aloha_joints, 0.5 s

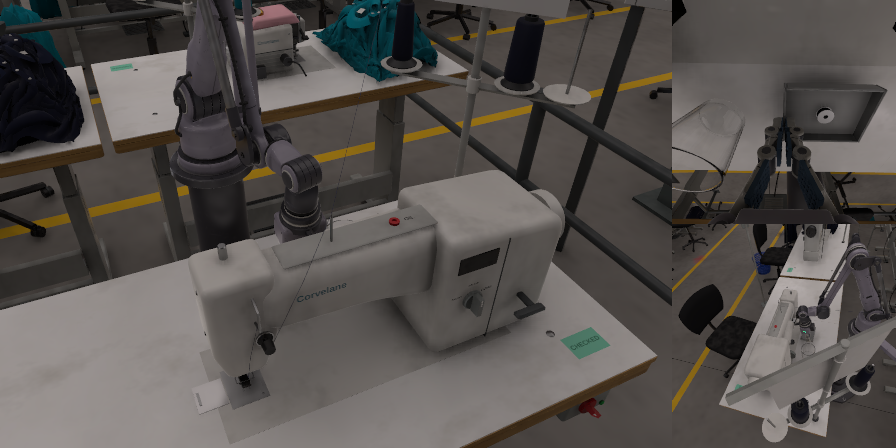R joints 33 28 162 2 99 13, 256 -156 46, -12 12 -99, -71 -70 0, 2. Camera 573 -825 741, -27 74 -62, 94 35 1
[0.574, 0.497, 2.828, 0.036, 1.732, 0.220, 0.02]

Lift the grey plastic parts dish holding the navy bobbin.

[0.546, 0.142, 2.731, 0.061, 1.807, 0.347, 0.00]
